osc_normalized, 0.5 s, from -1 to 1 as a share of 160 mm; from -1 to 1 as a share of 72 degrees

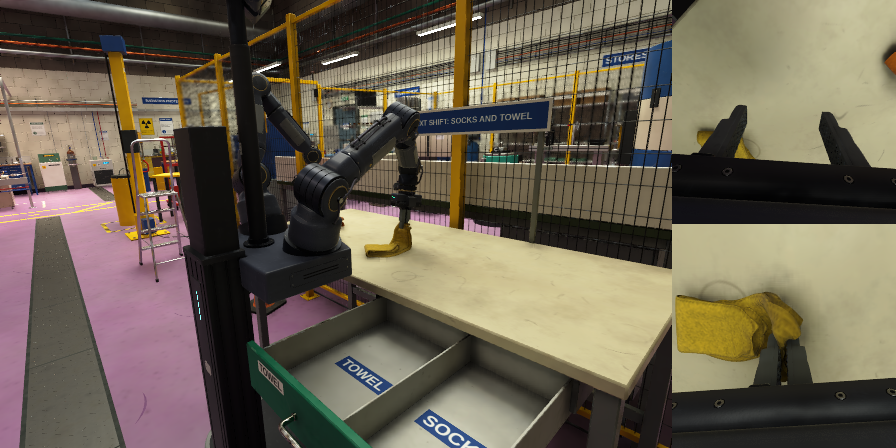R 548 -50 904, -15 0 -99, 95 -28 -15, 5. L 351 180 957, 13 -12 -98, 64 77 0, 71. Base. Camera -467 -935 1249, 60 77 -24, 78 -62 -5

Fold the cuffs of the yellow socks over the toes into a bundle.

[-0.507, 0.053, 0.015, 0.007, 0.050, -0.144, 1.00, 0.000, 0.000, 0.000, 0.000, 0.000, 0.000, -0.28, 0.000, 0.000, 0.000]
